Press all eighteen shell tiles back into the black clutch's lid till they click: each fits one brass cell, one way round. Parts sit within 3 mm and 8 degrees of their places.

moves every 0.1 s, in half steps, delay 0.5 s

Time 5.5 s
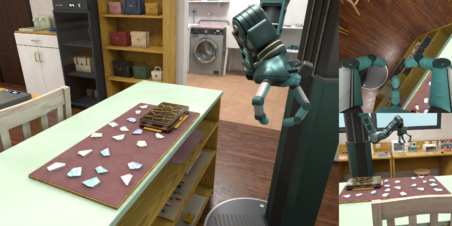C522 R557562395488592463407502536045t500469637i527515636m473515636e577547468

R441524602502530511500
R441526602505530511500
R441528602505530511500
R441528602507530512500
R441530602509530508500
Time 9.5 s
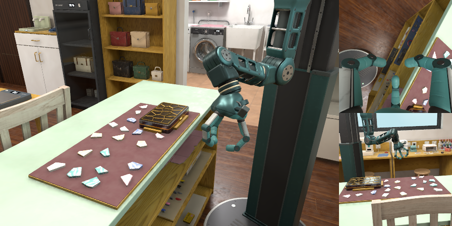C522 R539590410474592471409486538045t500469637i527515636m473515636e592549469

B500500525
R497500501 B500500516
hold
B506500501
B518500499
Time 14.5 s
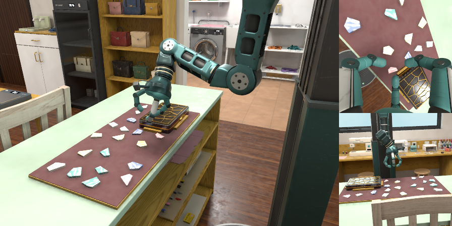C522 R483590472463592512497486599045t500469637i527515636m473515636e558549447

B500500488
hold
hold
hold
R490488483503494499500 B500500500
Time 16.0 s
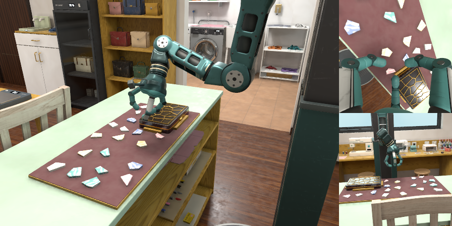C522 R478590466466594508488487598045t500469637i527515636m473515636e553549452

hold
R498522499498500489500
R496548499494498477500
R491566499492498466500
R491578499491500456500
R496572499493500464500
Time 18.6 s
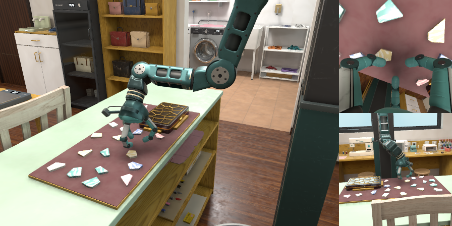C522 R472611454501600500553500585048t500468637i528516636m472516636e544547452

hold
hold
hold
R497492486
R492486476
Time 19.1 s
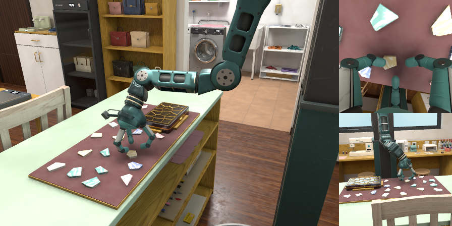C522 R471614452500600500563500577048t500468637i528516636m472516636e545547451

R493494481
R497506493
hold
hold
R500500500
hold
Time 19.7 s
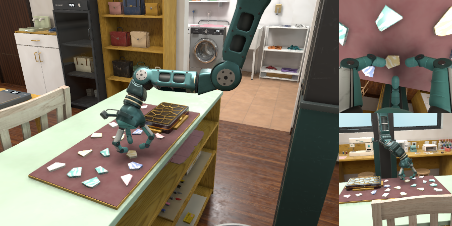C522 R470612449500600500563500578048t500468637i528516636m472516636e545547451

hold
R500518500500502500500
R499534502
R499530502
R500520500
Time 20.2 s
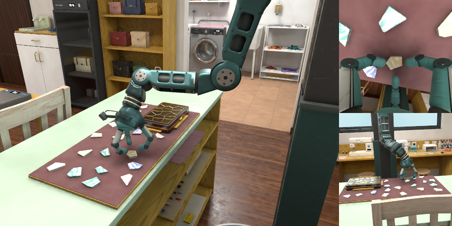C522 R469613449500600500563500578048t500468637i528516636m472516636e545547451

R500512500
hold
hold
R501502498t500502500i498499500m502499500
R501500498t500504500i496498500m504498500
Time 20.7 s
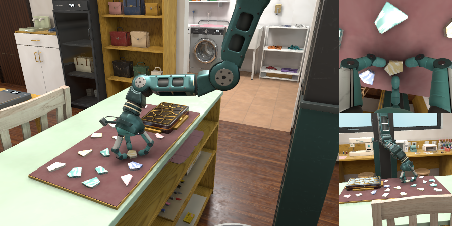C522 R469619449500600500564500577048t500468636i528516636m472516636e544547451

hold
R502500501t500505500i496498500m504498500
Rt500505500i496498500m504498500
Rm504498500
Rt500498500i500500501m501499500
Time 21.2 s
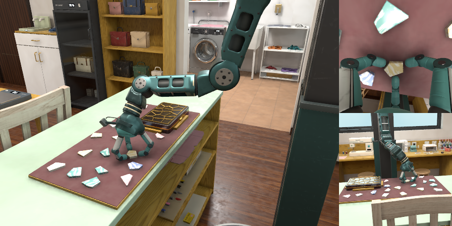C522 R469619449500600500564500577044t500469636i526515636m474515636e544547451

Rt500500499i498499499m502499499
R500500500t500501498i497498498m503498498
R500490500t500503499i496498498
R501478503
R507466514500490500500
R515458532500476500500
R523456559500456500500
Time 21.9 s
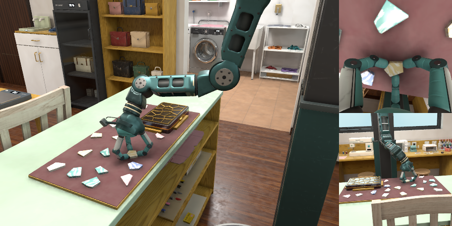C522 R469619449500600500564500577036t500473636i523513636m478513636e544547451

R531458579501440503500
R535464587508434513500
R538470586515434525500
R540478583527436535500
R539482577538440540500
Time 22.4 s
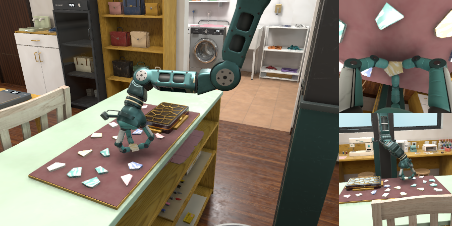C522 R472611454500600500553500585035t500473636i522513636m478513636e544547453

R539484577545442533500
R537486581551444520500
R537488585555444504500
R537490588554446491500
R536490590551446479500
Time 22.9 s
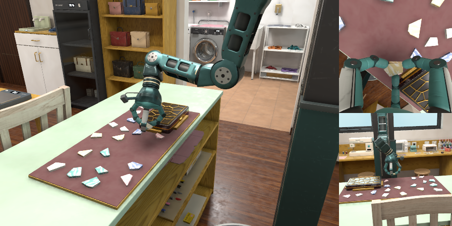C522 R481603477475596510496489599035t500474636i522513636m478513636e553549454

R538490591547446469500
R537494592543446461500
R535496591535446456500i498498499m502497499
R533500590521446451500
R532504589504446447500t500503499i498498499m502497499
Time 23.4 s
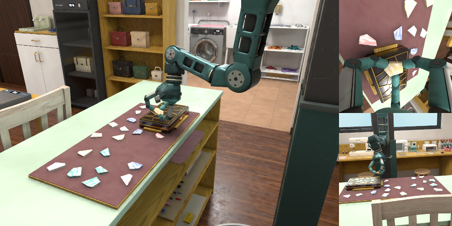C522 R492599501456584532451448569035t500474636i522513636m478513636e557549452

R525508577483452447500i498497499m502497499
R518512566467460449500i498497499m502497499
R514518548463470458500i498497499m502497499
R508522532467480470500i498497499m502497498
R504520515478488483500i498497499m502497498
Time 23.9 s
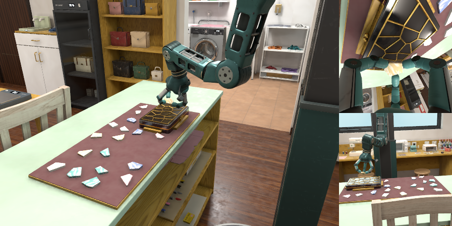C522 R502598525470589535409462517035t500473636i522513636m478513636e548547463

R504514505i498497499m502497498
R503508499i498497499m502497499
Ri498497499m502497499
Ri498497499m502497499
Ri499497499m502497499
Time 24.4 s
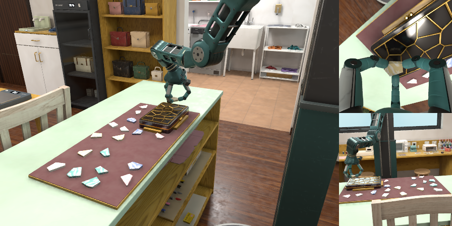C522 R507603538498600501400499492034t500474636i522513636m478513636e531533486

Ri499497499m502497499
Ri499497499m502497498
Ri499497499m502497498
Ri499497499m502497498
Ri499497499m502497499
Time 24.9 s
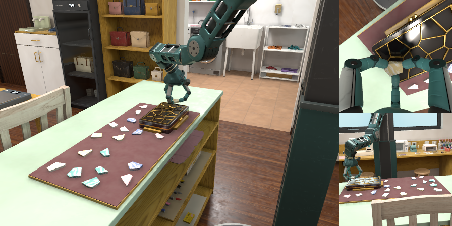C522 R508605538500600500400500491034t500474636i522513636m478513636e531533486

R498502499500502500500i499497499m502497499
R496506499500504500500i499497499m502497499
R496510499500504500500i499497499m502497498
R498516499i499497499m502497498
R500518500i499497499m502497498
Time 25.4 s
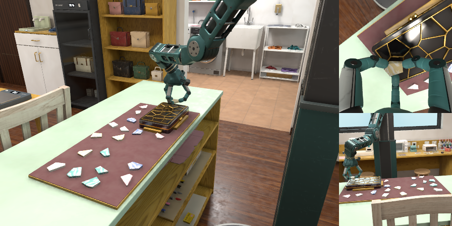C522 R508605538500600500400500491034t500474636i522513636m478513636e531533486

R500512500i499497499m502497498
Rt500501499i499499499m501499499
R500502500t500499500i501500500m500500501
R500502500m499501500
Rt500498500i502501500m498501500
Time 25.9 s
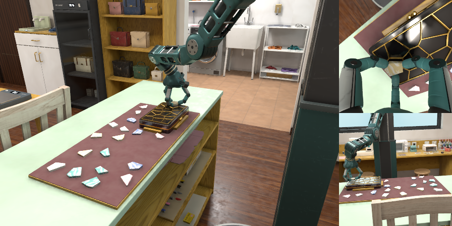C522 R507608538500600500400500494034t500474636i522513636m478513636e530532487

R500494500t500498500i502501500m498501500
R500484500t500499500i501501500
R502482501t500508500i494497500m506496500
R504488505t500510500i492496500m507496500
Rt500503499i497498498m503498498
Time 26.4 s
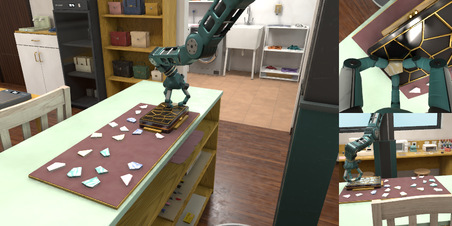C522 R507609538500600500400500494037t500472636i523513636m477513637e529532488

R502502501t500499500i499499500m502499500
R500504500t500502500i496498500m504498500
Rt500503501i497498501m504498501
R500502500t500504500i496498500m504498500
R500502500t500500499i499500500m501500500
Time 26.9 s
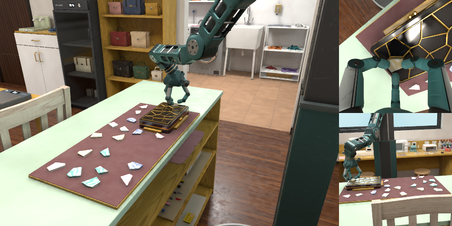C522 R507606538500600500400500494026t500479636i518511636m482511636e530532487

R500502500t500502499i497498498m503498498
R500504500t500502500i499499500m501500500
R500508500t500501500i499499499m502499499
R501512498t500502499i497498499m503498499
R502516497t500501500i499500500m501500500
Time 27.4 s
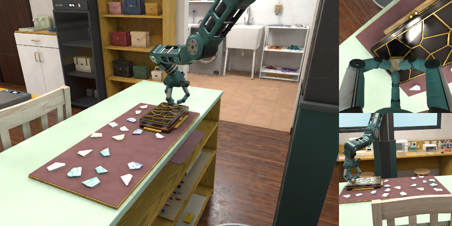C522 R507607538500600500400500494019t500481636i515509636m485509637e530532487

R502522494t500502500i498499499m502499499
R502522494
R502520494
hold
hold
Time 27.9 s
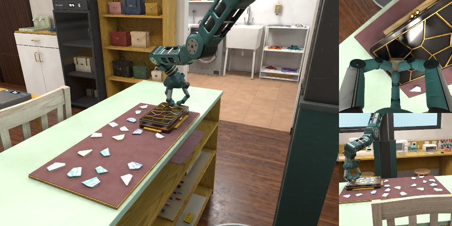C522 R508608538500600500400500494014t500483635i512507634m488507635e530532488

R501500496
R501482496500498500500t500497502i503502502m497502502
R488470485502490501500t500491502i509505502m491505502
R474466463500476500500t500489501i512507502m488507502
R459472436500458500500t500491501
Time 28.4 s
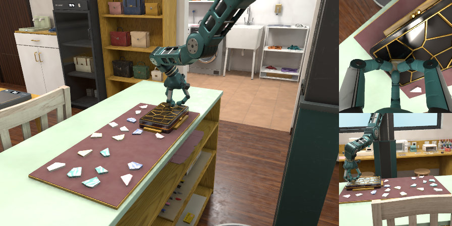C522 R508609538500600501400500494012t500484634i512507633m489506633e530532488

R445480417500444500500m494504501
R436490409501440498500
R435494410501438498500
R435498410498438499500
R438500410497438501500
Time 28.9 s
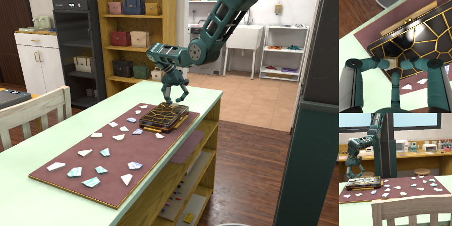C522 R502602530499600501403500475034t500474636i522513636m479512636e532537479

R438502410499438502500
R438506410500440500500
R436506409498440499500
R436508409497438501500
R437510411499438502500
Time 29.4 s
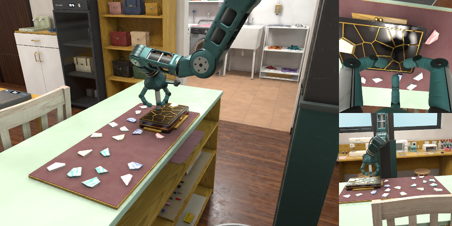C522 R484600505500600501434501425039t500472637i524514636m476514637e532542462

R437512411499440502500
R437514411499440502500
R437516411499440502500
R437522411497440501500
R439528415497442501500
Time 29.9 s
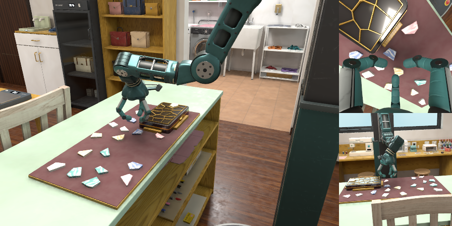C522 R467602480501600501487501401039t500472637i524514636m476514637e530543452

R456530436499456502500
R474530460499474502500
R487524484499488502500
R495516497
hold
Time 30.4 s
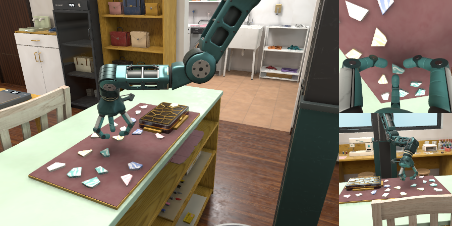C522 R449608456501600500543500410039t500472637i524514636m476514637e521539444

R501502503
hold
hold
hold
R500518500
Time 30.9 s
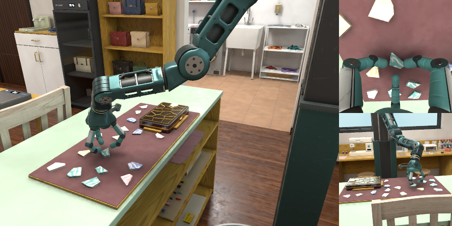C522 R446613451500600500554500416039t500472637i524514636m476514637e518537442

R500532500500502500500t500505500i498499500m502499500
R498528499t500507500i496498500m504497500
R498520499
R500510500t500504500i496498500m504497500
Ri496498500m504497500
Rt500502500i496498500m504498500
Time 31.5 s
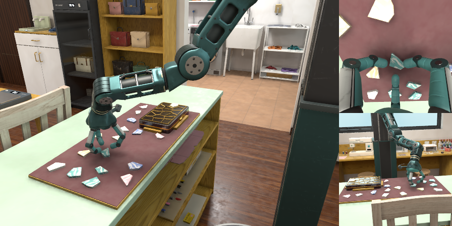C522 R446616451500600500554500416039t500472637i524514636m476514637e516536442

Rt500499499i499500499m501499499
Rt500501498i497498497m503498497
hold
Ri497498498m503498498
Ri497498499
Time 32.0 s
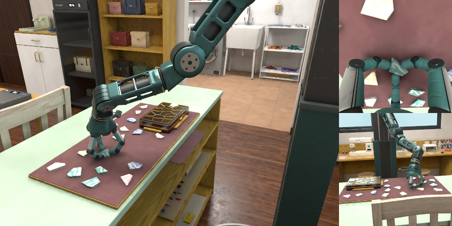C522 R445619451500600500553500415027t500479637i519511637m481511637e515534442

R500494500
R500486500
R502478504500512500500
R510472514500532500500
R518470527500554500500
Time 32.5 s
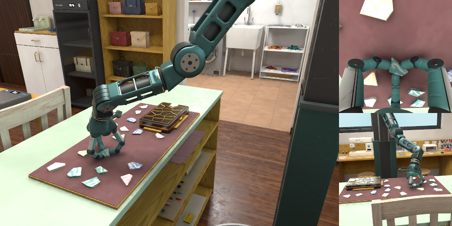C522 R446619451500600500553500415027t500479636i519511636m481511636e515535442

R526474540500578500500
R529476546500592500500i497498498
R531480547499598502500
R534482547499598509500
R535484545498594518500
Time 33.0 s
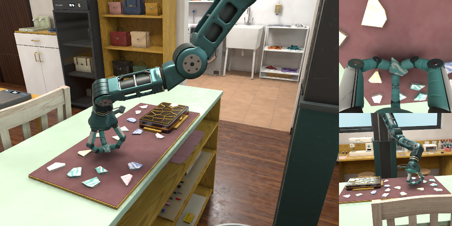C522 R448613454500600500532500405027t500479636i519511636m481511636e516536443

R535486545496592527500
R534488542494590537500
R534490542491588542500m503498499
R534490542488586540500i497498498m503498499
R533490544484588535500i497498498
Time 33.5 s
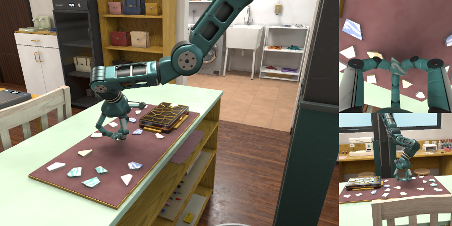C522 R456608466491600501446496416027t500479636i519511636m481511636e517536449

R532492546475590529500m503498498
R534492547472590524500t500500501m503498498
R534492547468588519500m503498498
R534492547464588517500m503498498
R531490547464590514500t500501499m503498498
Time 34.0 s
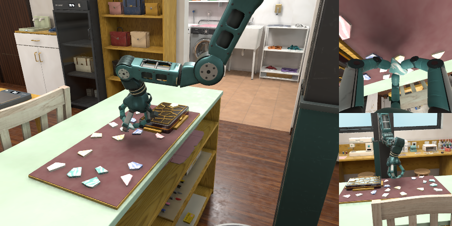C522 R464605477463592511409466477027t500479636i519511636m481511636e532544453

R532492546464590510500m503498498
R531492547464588507500m503497498
R529494546464588500500i497497498m503497498
R529494546462590491500i497497498m503497498
R529494546461588486500i497497498m503497498
